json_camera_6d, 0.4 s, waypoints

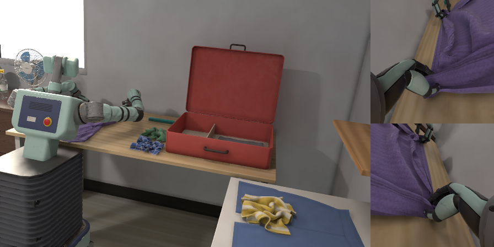R -425 -55 2430, -8 95 31, -55 -30 78, 17, tips 13 27 103, 18 55 104, 4 58 104. L -736 -104 2502, -8 95 31, -88 8 -46, 11, tips 14 -32 101, 18 -54 104, 3 -57 104. Base. Camera 748, 8 -95 -31
{"right": {"position": [-0.425, -0.055, 2.430], "rotation": [-0.829, 0.107, -0.549, -0.553, -0.299, 0.777], "gripper": 0.017, "thumb": [0.013, 0.027, 0.103], "index": [0.018, 0.055, 0.104], "middle": [0.004, 0.058, 0.104]}, "left": {"position": [-0.736, -0.104, 2.502], "rotation": [0.461, 0.310, -0.831, -0.884, 0.078, -0.461], "gripper": 0.011, "thumb": [0.014, -0.032, 0.101], "index": [0.018, -0.054, 0.104], "middle": [0.003, -0.057, 0.104]}, "base": [0.000, 0.000, 0.000]}

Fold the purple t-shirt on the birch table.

{"right": {"position": [-0.426, -0.053, 2.431], "rotation": [-0.829, 0.106, -0.549, -0.553, -0.299, 0.778], "gripper": 0.000, "thumb": [0.014, 0.042, 0.098], "index": [0.017, 0.045, 0.102], "middle": [0.004, 0.050, 0.103]}, "left": {"position": [-0.737, -0.102, 2.502], "rotation": [0.461, 0.311, -0.831, -0.883, 0.073, -0.463], "gripper": 0.001, "thumb": [0.014, -0.036, 0.101], "index": [0.018, -0.047, 0.102], "middle": [0.003, -0.052, 0.103]}, "base": [0.000, 0.000, 0.000]}
